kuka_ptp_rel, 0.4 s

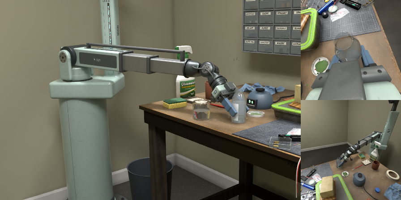R joints -65 87 137 160 -23 -41 31, 510 836 45, 54 54 -64, 71 -71 0, 56. Camera 1908 751 421, -96 -18 -23, -18 98 -4

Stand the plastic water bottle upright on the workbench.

GRIP(80.5)
